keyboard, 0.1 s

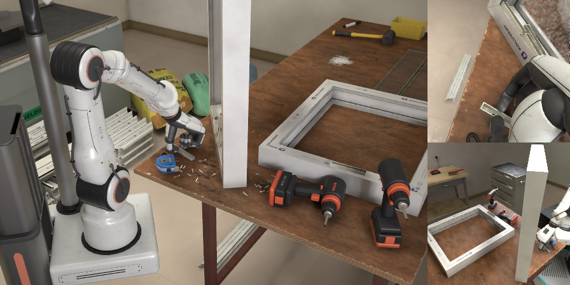R -134 972 1493, -17 99 -1, 72 13 68, 0, tips 25 50 154, 26 80 157, 9 61 97, -14 57 87, -30 57 78. Camera 975, -1 53 85, 100 1 0

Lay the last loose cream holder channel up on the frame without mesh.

> r5 middle 0 0 -2 ring 0 0 -1 little -1 1 -2
